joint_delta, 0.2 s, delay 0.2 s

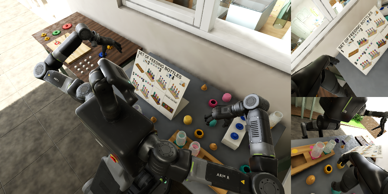R joints 74 67 -63 102 122 -95 -79, 366 -288 179, -1 0 -100, -44 90 1, 59, tips 15 10 125, 24 84 126, 6 83 125, -10 40 66, -21 39 60. L joints 99 103 -70 118 104 -77 -2, 330 433 293, 0 -1 -100, -94 34 0, 96, tips 15 12 123, 21 -106 124, 4 -106 125, -13 -107 122, -28 -104 102. Torso joints 276. Base. Camera -105 -338 974, 38 45 -81, 67 -74 -10

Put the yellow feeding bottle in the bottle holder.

R493530520376425651709499t500501500i500501500m500500501r500500499l501500500 L500500500500500500500500
